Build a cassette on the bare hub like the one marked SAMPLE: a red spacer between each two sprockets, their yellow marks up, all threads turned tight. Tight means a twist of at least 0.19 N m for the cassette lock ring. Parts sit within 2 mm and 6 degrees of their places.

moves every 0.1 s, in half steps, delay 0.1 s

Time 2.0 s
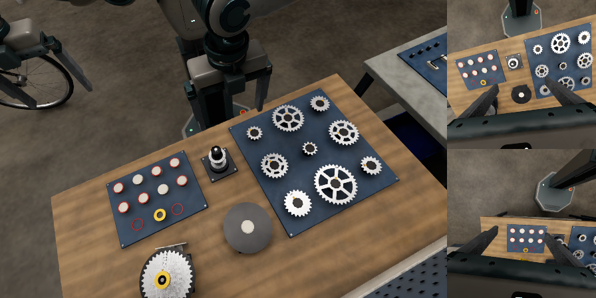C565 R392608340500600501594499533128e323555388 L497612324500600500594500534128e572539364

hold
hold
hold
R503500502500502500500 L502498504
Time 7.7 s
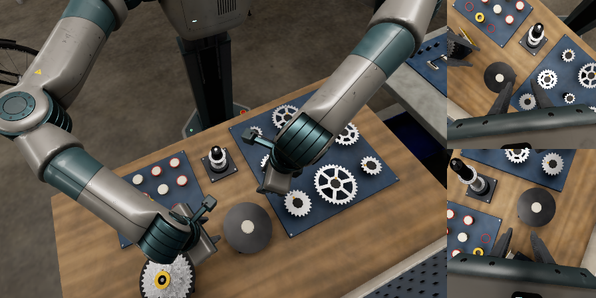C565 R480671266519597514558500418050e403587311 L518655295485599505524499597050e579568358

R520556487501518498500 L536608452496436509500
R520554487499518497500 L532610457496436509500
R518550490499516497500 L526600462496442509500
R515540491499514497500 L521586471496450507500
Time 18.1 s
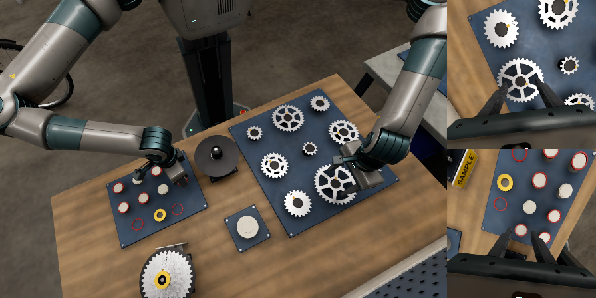C565 R449690312499600500443499582054e369599325 L583688306499600500475500597077e609579377

hold
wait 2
R501512503 L500510500
R502526501498498499500 L500522500500502500500
R502530501 L500528500
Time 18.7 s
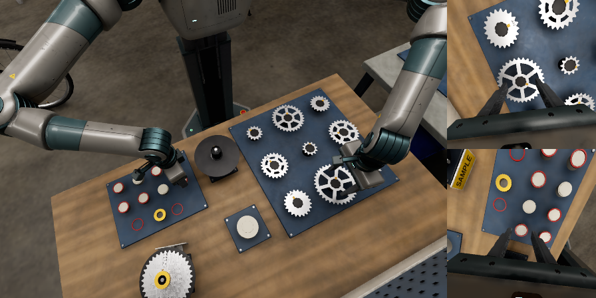C565 R449691312499600500444499583054e369600325 L583688306500600500475500597077e608580376

R502524501 L500522500
R501516503 L499514502498500499500
R501512503 L501508503
L501504503
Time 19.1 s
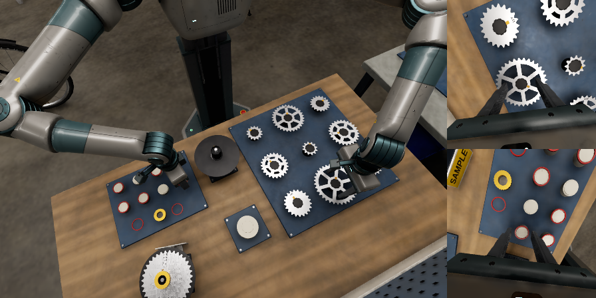C565 R449696312500600500443500582054e369602325 L583692305500600500476500597077e608582376

R499502502
hold
hold
R501498503
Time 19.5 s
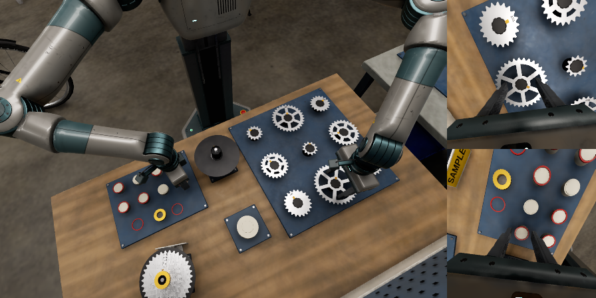C565 R449697312500600500443500582054e369603325 L583693305500600500476500597077e608582375

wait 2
R501498503500500500460 L501498503500500500460
R501498503500500500460 L501498503500498500460
R501498503500498500460 L501498503500498500460
R501498503500498500490 L499498502500498500460
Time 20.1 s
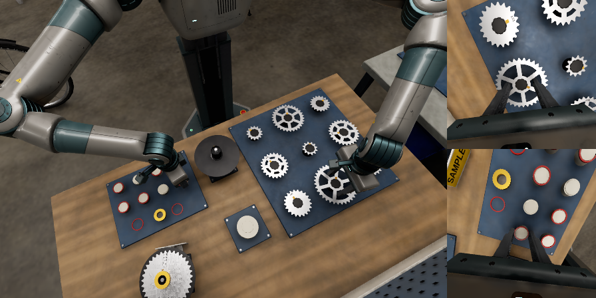C565 R449697312500600500443500582039e369603325 L583693305500600500475500597062e608582375

R501498503500498500490 L499498502500498500460
R500498500500498500490
L501498503500498500500
R502496501
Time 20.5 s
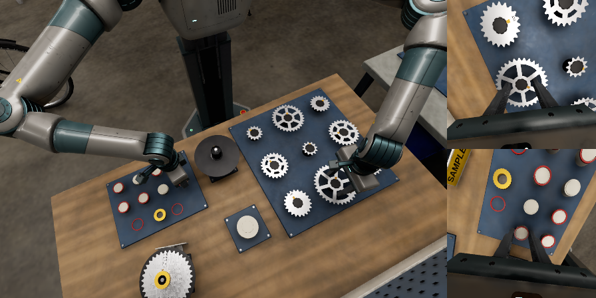C565 R449697312500600500442500581039e369603325 L583693305500600500474500597062e607582375

R501490503 L501492503
R501482503 L501484503
R501470503 L501468503
R497462501 L495456504500498500500
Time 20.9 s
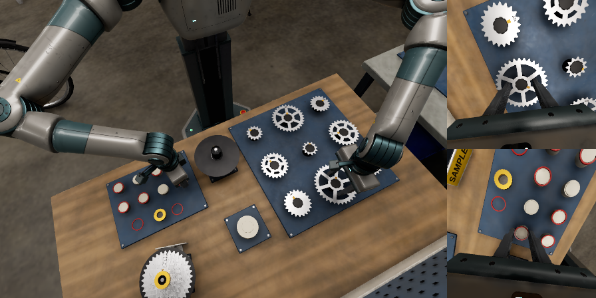C565 R449696312500600500441500581039e369602325 L583692305500600500474500596062e608582375

R480466494 L477448509500496500500
R462476485e473478513 L453446515498492499500
R449484479 L419446522497486501500
R447486478 L396450526497482501500
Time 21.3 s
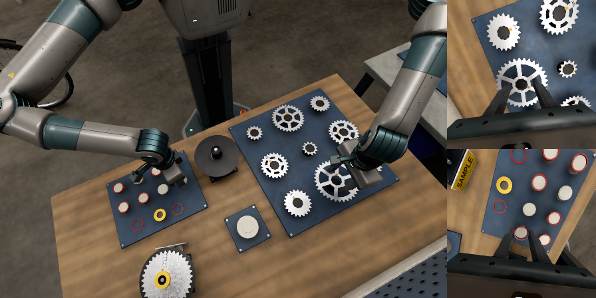C565 R446690311500600500441500581039e366599327 L580685306500600499471501596062e608576376

R458488485 L382454529498478499500e460452474
R472492489 L378456531498478499500e449452468
R486496496 L378454531498476499500e445452467
L381456530497476501500e442456468
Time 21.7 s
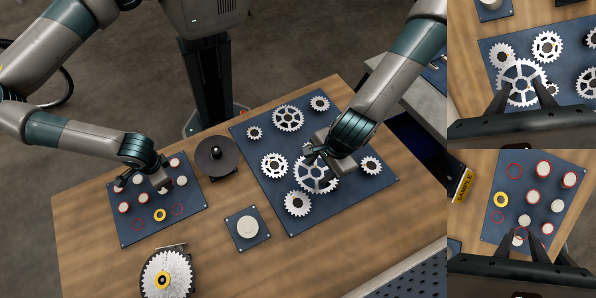C565 R438688308500600500441500581039e360597330 L560676311501600497459503591062e602566373

L381456530496476500500
L381456530496478500500
L380456532498478499500
L377462533498476499500
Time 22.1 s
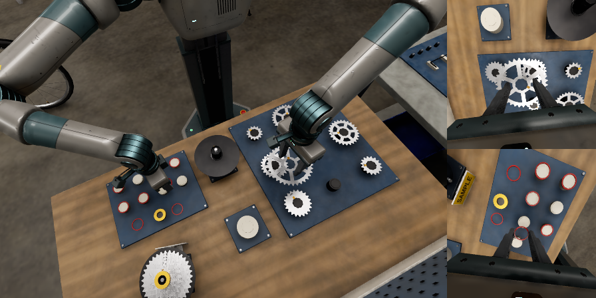C565 R438688307500600500441500581039e359596331 L536668316503600495445506583062e588556366

L375470532498476499500
L374480533497476498500e401478462
L374488533497478498500e392482464
L374494533497478498500e384486466
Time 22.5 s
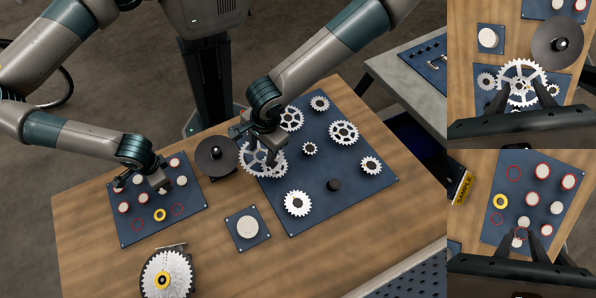C565 R438688307500600500441500581039e360596331 L513663321505600494433508574062e571551359

L374498533498476499500
R502496501 L378500531498476499500
L397506527498480499500
L422514521497484498500
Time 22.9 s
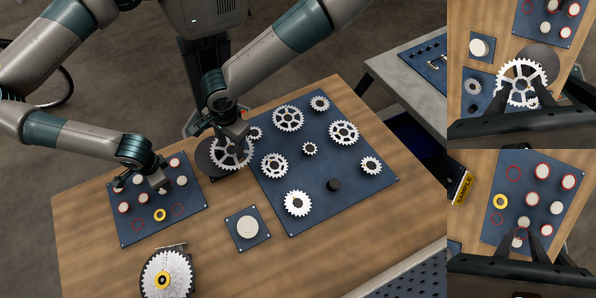C565 R438688307500600500442500581039e360596331 L493663326507600494424509565062e555549356

L455516514497490501500
L482514510497494501500
L498506503499496502500
hold
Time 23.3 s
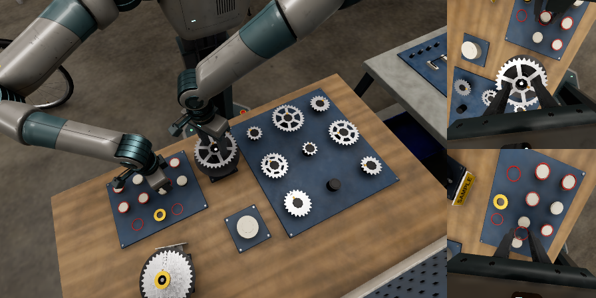C565 R438688307500600500442500581039e360596330 L482666329509599493419511558062e544551354

hold
hold
hold
hold
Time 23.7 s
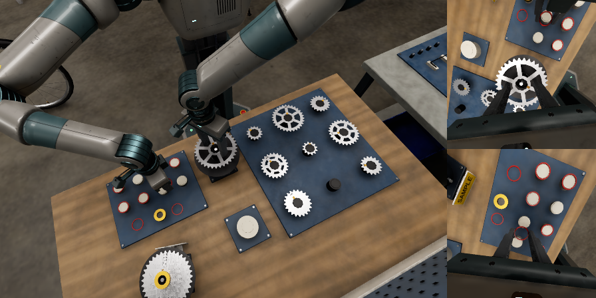C565 R438688307500600500441500581039e360596330 L482666329508599494419511558062e544552354

hold
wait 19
L501504503
L498510503
L498514503
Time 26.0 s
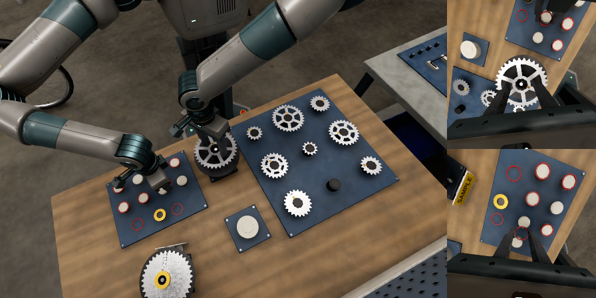C565 R438688307500600500442500581039e360596330 L482667329508599494419511558062e544552354

L499510502
L503504499
L508500498
L510500499498502499500
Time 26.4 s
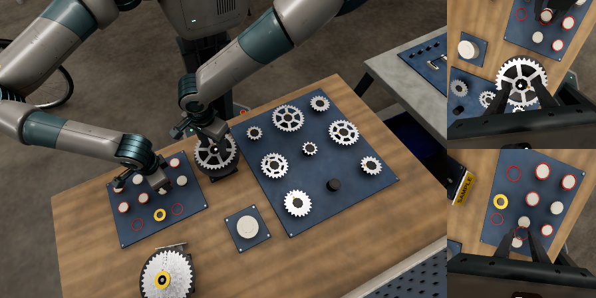C565 R438688307500600500442500581039e360596330 L482669329508599494419510558062e544553353

L511502502
L506502502502502504500
L504502500506500509500
L502502501509498513500
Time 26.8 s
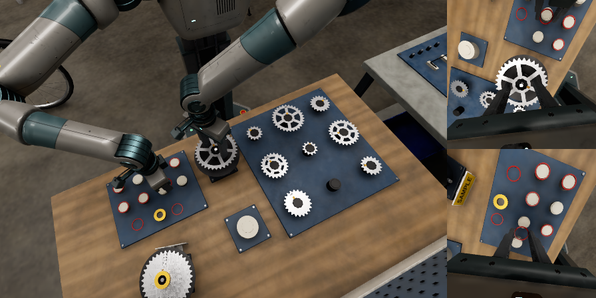C565 R437688307500600500442500581039e360596330 L483669328507600495419509559062e545554353

L500502504509498513500
hold
L500500504502500504500
hold
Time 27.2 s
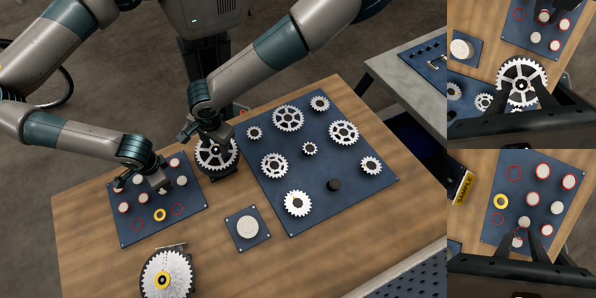C565 R438688307500600500441500581039e360596330 L483670329501600499419501558062e550557353

hold
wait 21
L500504504
L500514504
L500526504
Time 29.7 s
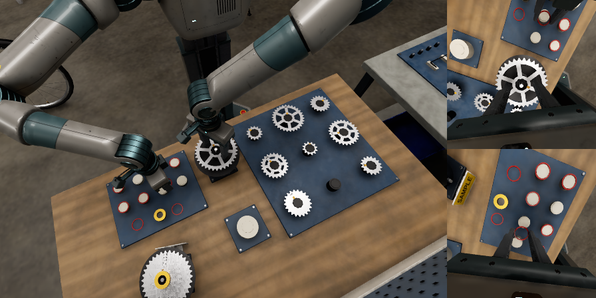C565 R438688307500600500442500581039e360596331 L483670329501600499418501558062e550558352

L500534504
L500534504
L500528504
L500518504
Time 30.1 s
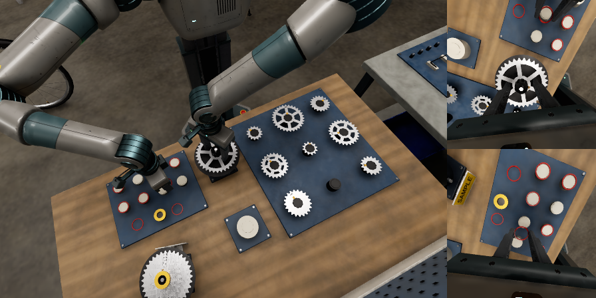C565 R438688307500600500441500581039e360596331 L483676329501600499418501558062e549562351

L500510504499500502511
hold
L502500504500500500500
hold
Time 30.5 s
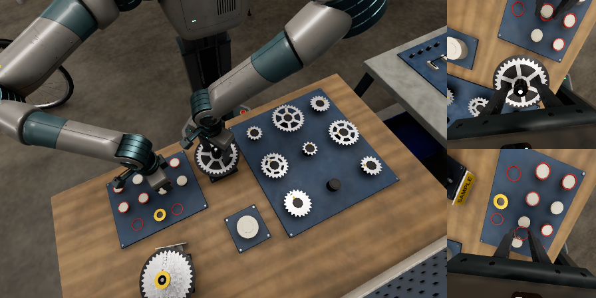C565 R438688307500600500442500581039e360596331 L482678329500600499418501558073e549563351

L502498501
L502486501e499492502
R502496504 L502470501500500500540e502482504
R509488508 L501442503500500500540e506462509
